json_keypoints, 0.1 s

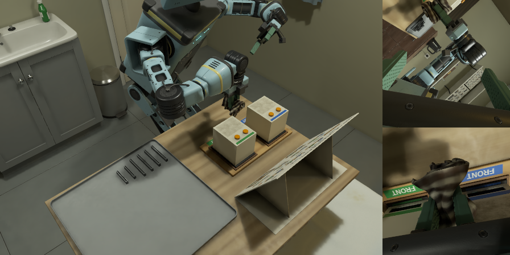R 427 -194 127, 0 0 -100, 35 94 0, 20. L 417 90 255, -4 -98 -20, 55 -19 81, 110. Base. Camera 840 -1193 1029, -38 61 -69, 87 50 -4
{"right": {"points": [426.5, -194.1, 247.2, 419.7, -213.0, 127.3, 433.8, -175.9, 127.2]}, "left": {"points": [421.5, 207.8, 279.4, 452.8, 78.1, 307.9, 381.0, 102.7, 202.3]}, "base": [0.0, 0.0, 0.000]}

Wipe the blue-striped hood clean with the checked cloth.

{"right": {"points": [444.4, -177.6, 247.2, 439.6, -191.8, 127.2, 450.5, -163.0, 127.3]}, "left": {"points": [421.4, 207.8, 279.7, 452.7, 78.1, 308.3, 381.0, 102.7, 202.7]}, "base": [-0.1, 0.1, 0.000]}
